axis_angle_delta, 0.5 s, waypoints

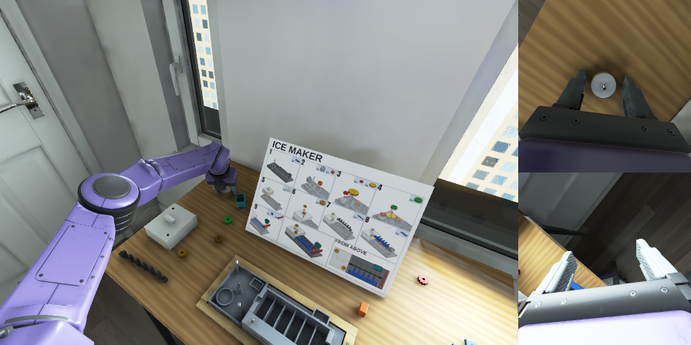R 310 -545 234, 23 -29 -93, -78 -62 0, 94. L 713 368 24, 33 7 -94, 23 -97 0, 56. Base. Camera 131 29 641, 73 27 -63, 34 -94 0

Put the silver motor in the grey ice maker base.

right position: 0.0 0.0 0.0
left position: 0.0 0.0 0.0; gripper: 2.5
base: 0.0 0.0 0.0
